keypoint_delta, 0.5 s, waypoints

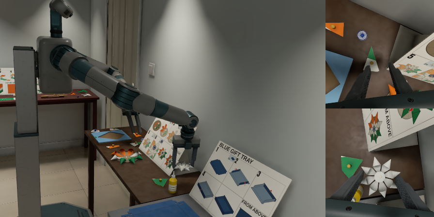R 147 656 1415, -2 99 16, 98 -1 19, 86. L -130 653 1895, 28 96 1, 80 -23 -56, 48. Camera 758, 2 25 97, 100 -7 0

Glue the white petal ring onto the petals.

R376489536507498517501500488 L523536596484503479571476538
